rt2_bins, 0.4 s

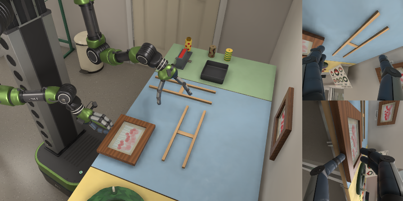R 411 -91 804, 91 17 -37, 37 6 93, 36, tips 0 -27 146, 12 25 147, -12 26 146. L 599 174 888, 52 -30 -80, 68 71 17, 126, tips 0 75 145, 12 -74 146, -12 -74 147. Base. Camera 994 -627 1722, -39 60 -69, 84 54 0

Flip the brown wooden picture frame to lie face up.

0 142 130 128 128 128 128 183 128 128 128 128 128 128 128 128 128 128 128 128 128 128 128 0 128 128 128 128 128 128 128 128 128 128 128 128
